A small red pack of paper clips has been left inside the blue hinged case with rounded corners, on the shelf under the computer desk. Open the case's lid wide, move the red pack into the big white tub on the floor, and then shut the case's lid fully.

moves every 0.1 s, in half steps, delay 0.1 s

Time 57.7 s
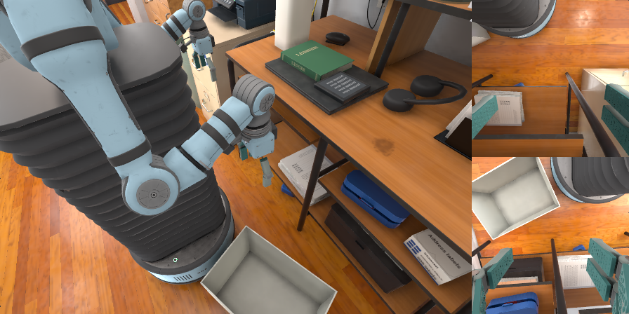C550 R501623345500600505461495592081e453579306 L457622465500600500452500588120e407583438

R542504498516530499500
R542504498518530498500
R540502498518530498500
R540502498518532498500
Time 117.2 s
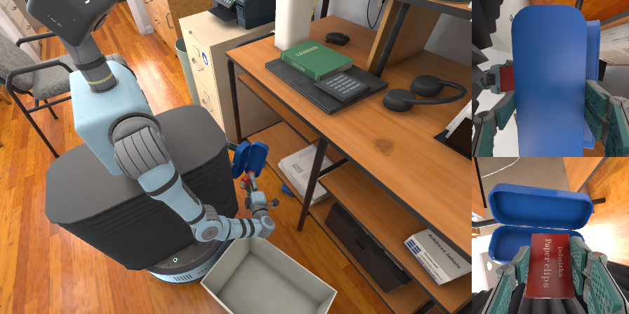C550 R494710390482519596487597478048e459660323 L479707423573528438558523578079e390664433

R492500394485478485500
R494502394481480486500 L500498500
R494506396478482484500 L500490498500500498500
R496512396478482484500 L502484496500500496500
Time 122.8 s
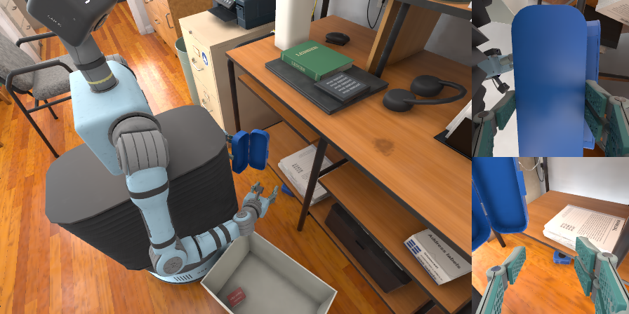C550 R508699380538542582589507455062e436658304 L481687418576511436562517576079e387664427

R497452597526496479500
R494458591527496485500
R495472557519498492500
R498488518
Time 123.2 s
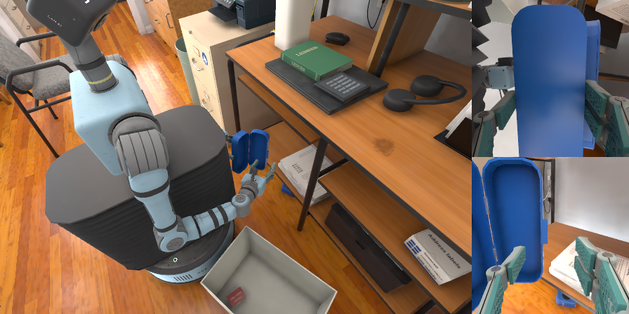C550 R508690401541521589591500458062e433663322 L481687418576511436562517576079e387664427

hold
hold
R505502514
R513506527
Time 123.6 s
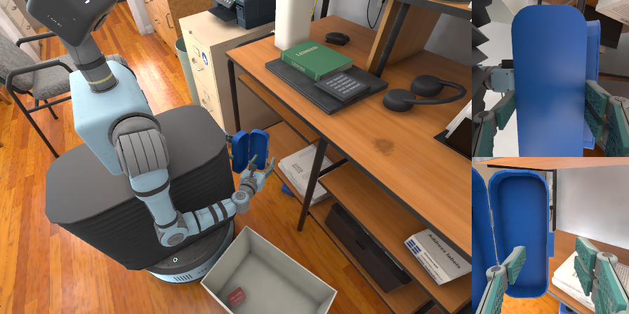C550 R508688403541517590591501458062e433663324 L481687418576511436562517576079e387664427

R515506531
R513504529
R513506529
R513506527
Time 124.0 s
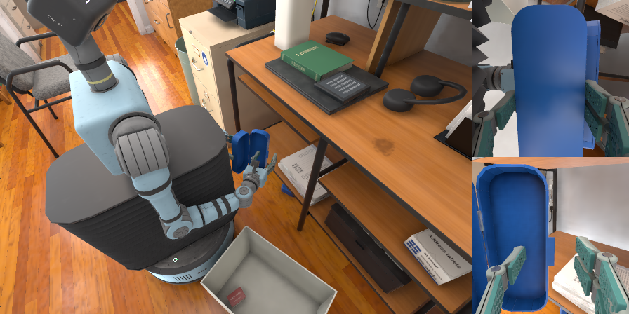C550 R511689409541517590591501458063e436664330 L481687418576511436562517576079e387664427

R508502517
hold
hold
hold
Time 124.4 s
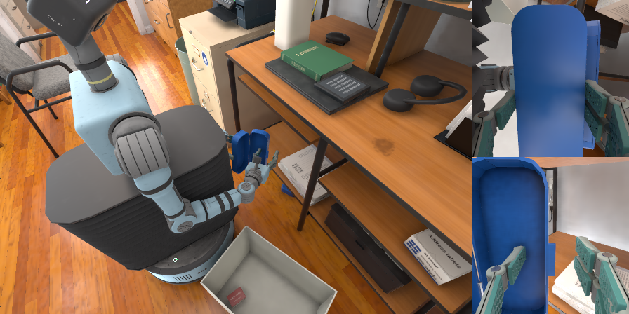C550 R512690413541517590591501458062e438664334 L481687418576511436562517576079e387664427

R500500500500502500460
R500500500500500500460
R500500500500500500460
R500500500500500500460
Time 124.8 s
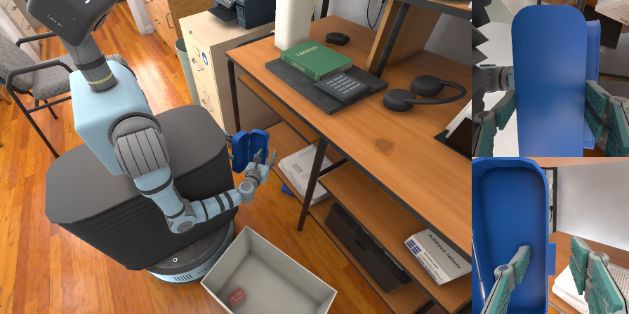C550 R512690413541517590591501458033e438664334 L481687418576511436562517577079e387664427

R500500500500500500467
hold
hold
hold
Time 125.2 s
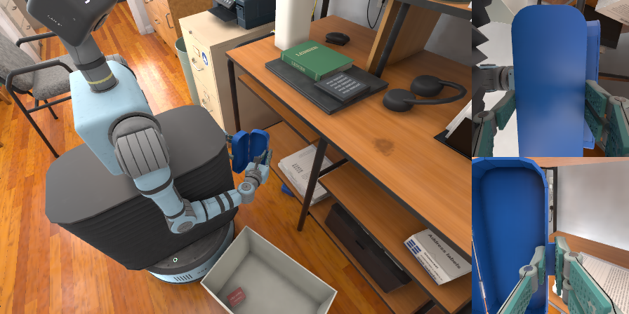C550 R512690413540517590591502459010e438664334 L481687418576511436562517577079e387664427

L500500500500502500530
hold
hold
hold
hold
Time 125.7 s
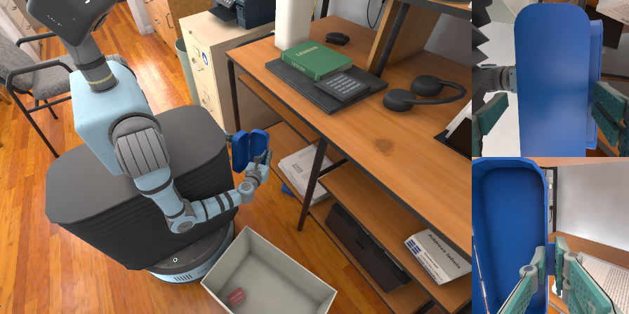C550 R512690413541517590591501458009e438664334 L481687418575511435563517576109e387664428

hold
R508498495
R519498484
R532498473
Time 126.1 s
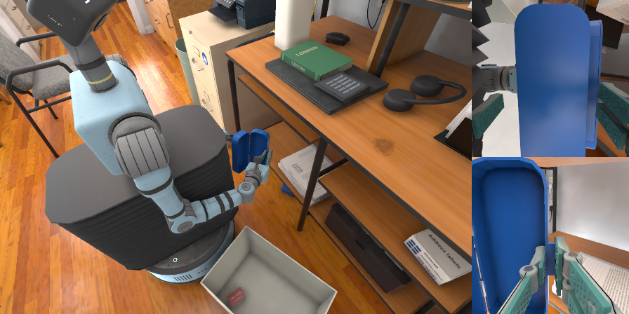C550 R513690413541517590591501458009e438664334 L481687418575511435563517576109e387664428

R543498464
R543492450495500492500
R535482428486498481500
R528476415479496474500
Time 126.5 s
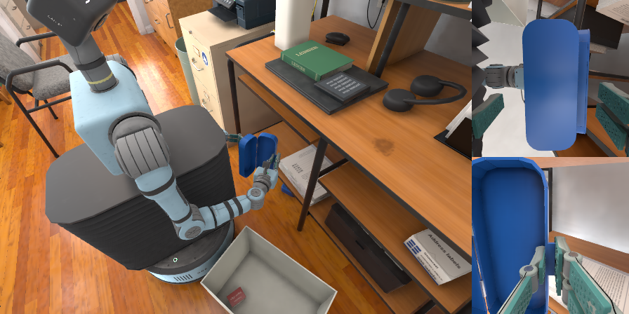C550 R522689403541518590591496460009e447663323 L481688418575511435563517576109e387664428

R522474418479496470500
R523470422481496470500
R525468421479496470500
R529468425479496470500
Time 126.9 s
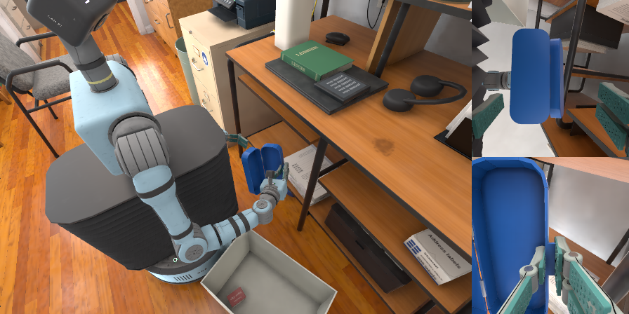C550 R527683384542524588589470466009e451656304 L481687418575511435563517576109e387664428

R537464426477496472500
R545462425475496474500
R552456429475496474500
R556452432475498472500
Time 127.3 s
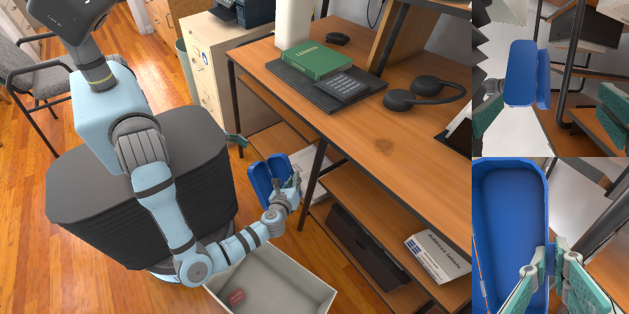C550 R534676369543531585583450476009e457648292 L481687418575511435563517576109e387664428

R556450438473498472500
R555450445473498474500
R556448451475498472500
R554448457477500470500
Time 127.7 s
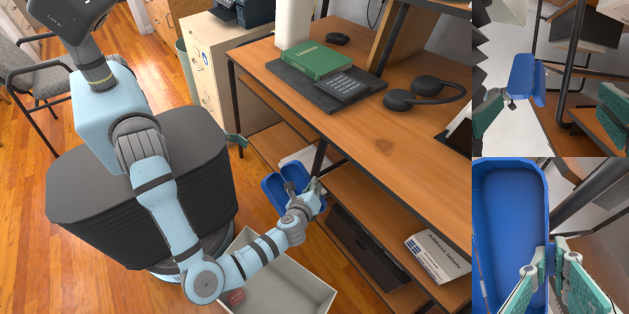C550 R548664354548539579570429492009e469630281 L481687418575511435563517576109e387664428

R554448459479500470500
R553452465481502468500
R552458473483502467500
R556464479483504467500
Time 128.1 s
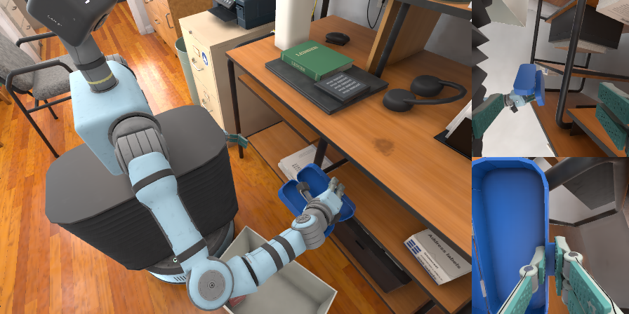C550 R559653346557539573552415505009e473623279 L481687418575511435563517576109e387664428

R563470484485506465500
R574480495489510465500
R589490508491514467500
R596504521494518474500
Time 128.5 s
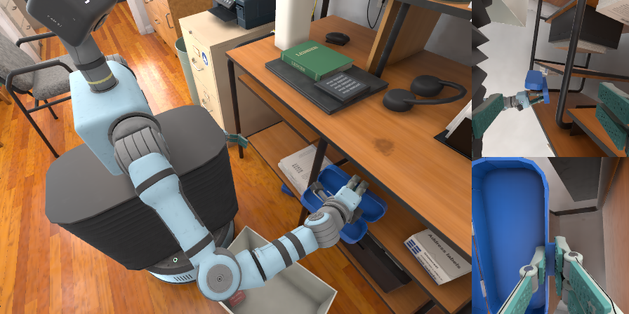C550 R572648344566532568531406513009e477629285 L481687418575511435563517576109e387664428

R595514531496522482500
R592520542497522490500
R591522550498522496500
R568518542498518500500
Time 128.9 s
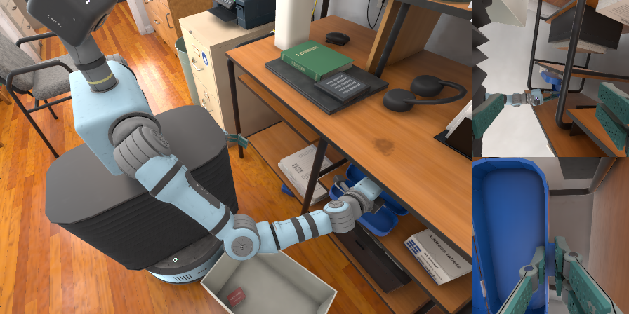C550 R596650352579522557518402512009e492637315 L481687418576511435563517576109e387664428

R530510523
hold
hold
hold
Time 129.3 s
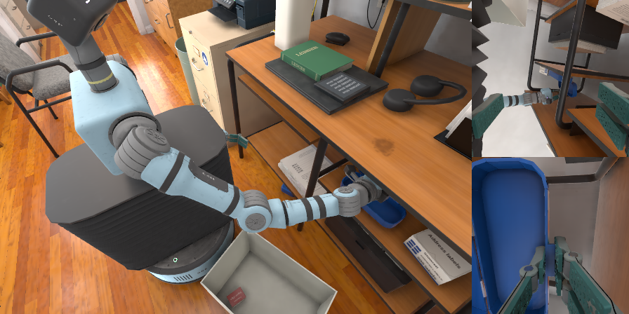C550 R602652356583523552519403512009e495635320 L481687418575511435563517576109e387664428

R500508502
R500516500
R500520500
R498518500500502500500
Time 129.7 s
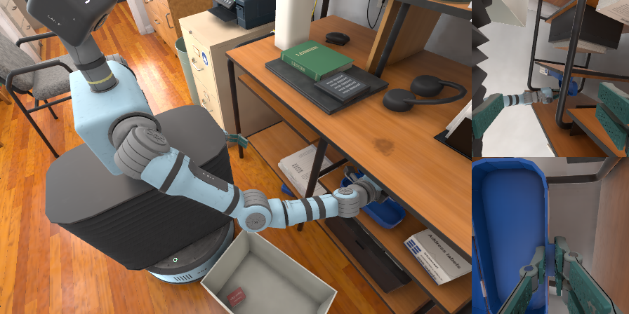C550 R602654356583522552519403512009e495635321 L481688418575511435563517576109e387664428

R494508497505500493500
R487502493511500485500
R485498491512500479500
R485500491512500479500
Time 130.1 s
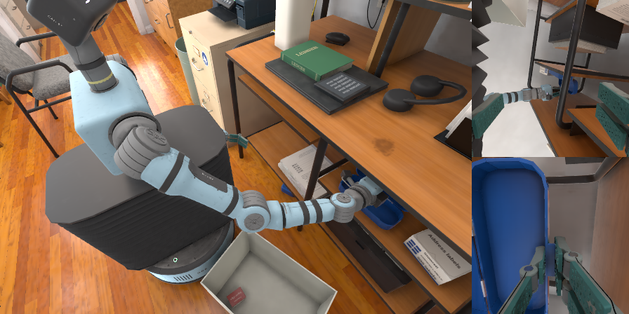C550 R600656355584513553511401507009e493638320 L481687418575511435563517576109e387664428

R485500489514500481500
R487500489512500481500
R493500493507502487500
hold
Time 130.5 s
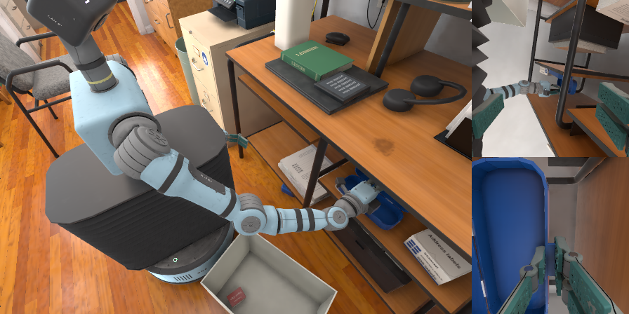C550 R597656353585496553497400498009e492639321 L481687418575511435563517576109e387664428

R500500502500500500500
hold
hold
R500500500500500500535
hold
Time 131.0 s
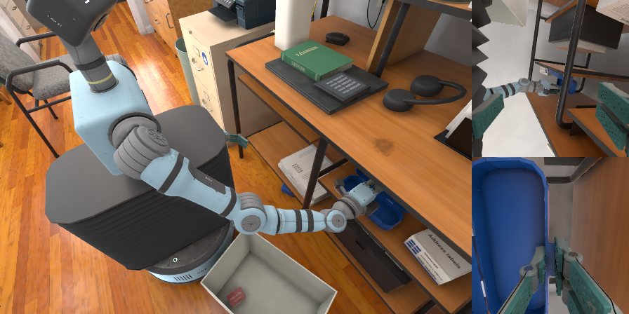C550 R598656353585495553496400498009e492639321 L481687418575511435563517576109e387664428

hold
hold
hold
hold
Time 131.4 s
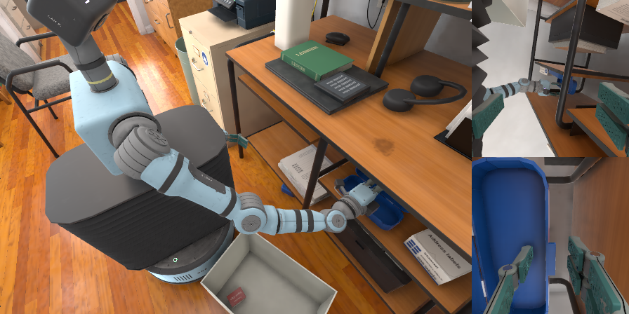C550 R598656353585495553496400498045e492639321 L481687418575511435563517576109e387664428

R498500502500500502500
R500504504493498513500
R502508504486498523500
R502508502483500528500
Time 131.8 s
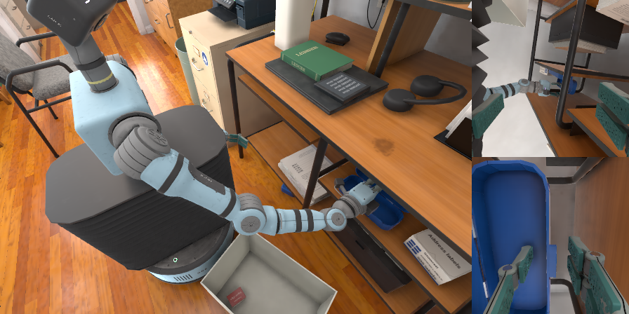C550 R598657354584503554503400501045e491640319 L481687418575511435563517576109e387664428

R502506500480500526500
R504506502480500526500
R504508502483500528500
R502514500484500526500
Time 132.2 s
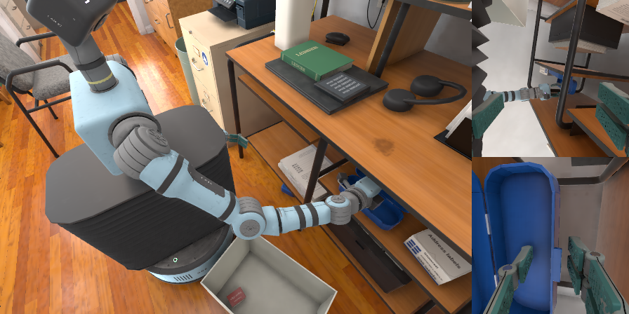C550 R598658354582524552520403513045e491639318 L481687418575511435563517576109e387664428

R500514496486502521500
R483508488490502517500
R466500479491500513500
R460504476493498513500
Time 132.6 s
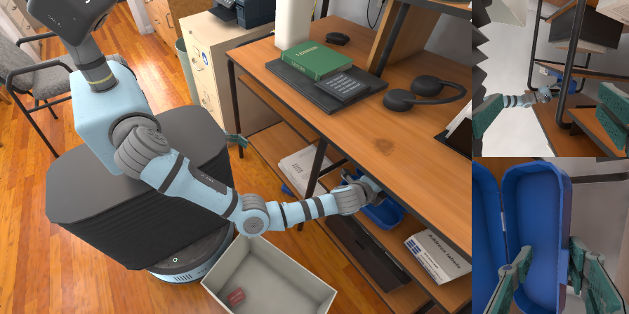C550 R596660352577543547536410523045e492637315 L481687418575511435563517576109e387664428

R457510474493498513500
R460518476493500513500
R462522477493500513500
R464526479493498513500
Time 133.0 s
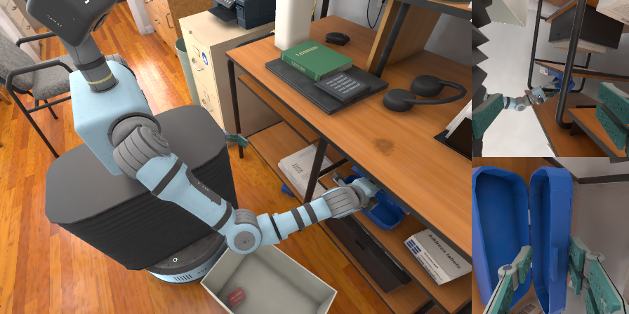C550 R588662347574551545543414527045e487639308 L481687418575511435563517576109e387664428

R468528479491498513500
R470532483493498513500
R475534486495498511500
R481530490497498506500
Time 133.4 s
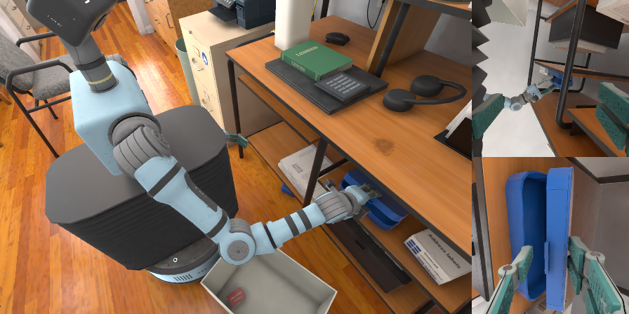C550 R580668342568560542551420532045e483639302 L481687418575511435563517576109e387664428

R487524493498500504500
R494506497498500502500
R494490499
R475482494503500494500
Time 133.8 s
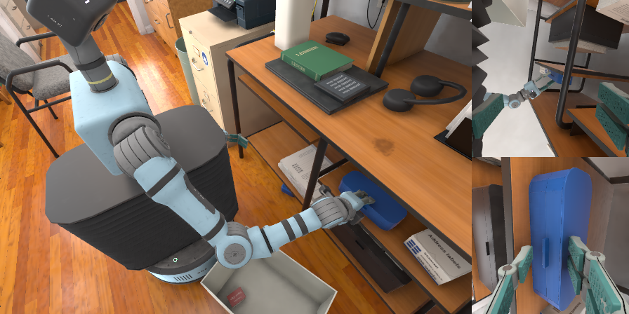C550 R578672341566563541553422533045e482640301 L481687418575511435563517576109e387664428

R455482488511500485500
R445482487512498481500
R443482489512498483500
R441482490512500483500
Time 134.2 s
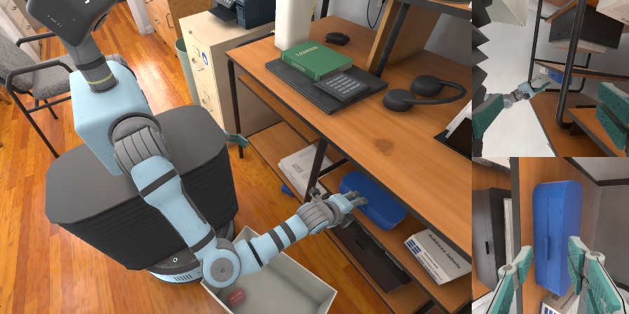C550 R570668339572554543546416529045e473637289 L481687418575511435563517576109e387664428

R445484491510498483500
R462490500509496489500
hold
hold
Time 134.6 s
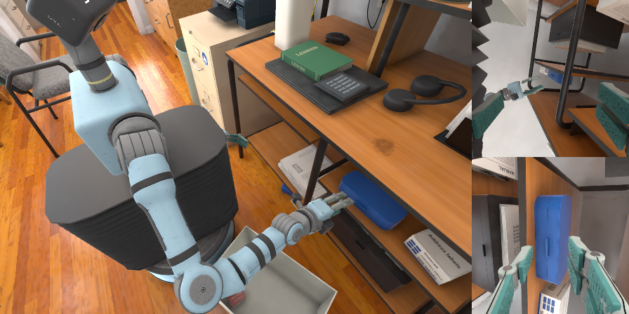C550 R559665337577542547536409523045e466628277 L481687418575511435563517576109e387664428

hold
hold
hold
hold
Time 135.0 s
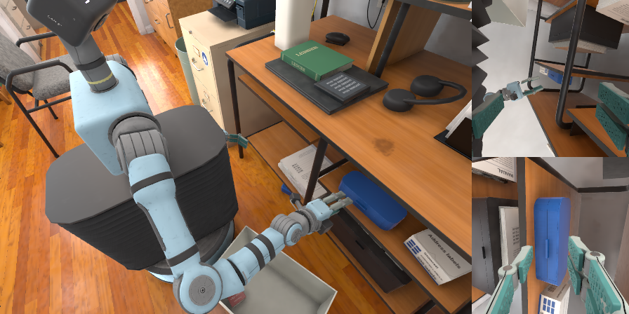C550 R559665337577542548535409522045e466627277 L481687418575511435563517576109e387664428

hold
hold
hold
hold
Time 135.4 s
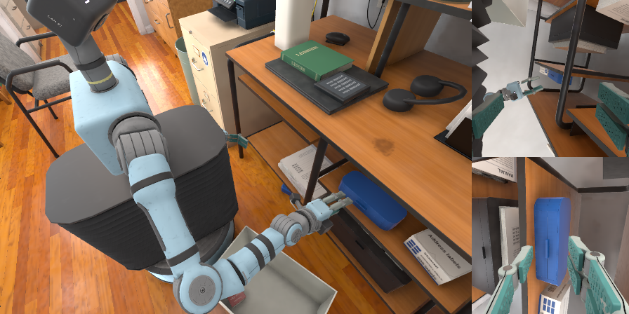C550 R559665337577542548535409522045e466627277 L481687418575511435563517576109e387664428

hold
hold
hold
hold
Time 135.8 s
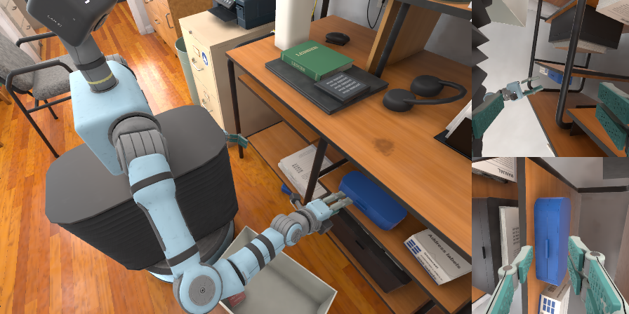C550 R559665337577542548535409522045e466627277 L481687418575511435563517576109e387664428

done
